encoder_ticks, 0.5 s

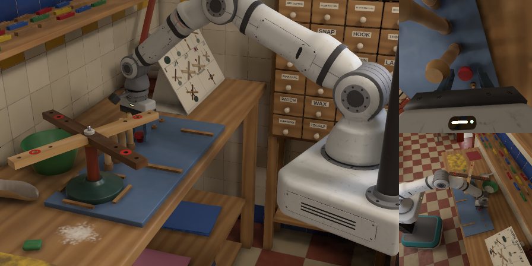R joints -6 60 70 0 49 96, 728 65 840, 0 0 -100, 100 -1 0, 54. Torso joints 543. Base. Camera -372 1139 1539, 57 -71 -41, -78 -62 -1
1985,2736,2849,2049,2606,3139,54,543,0,0,2048

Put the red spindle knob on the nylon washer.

1985,2737,2849,2049,2606,3140,1,543,0,0,2048
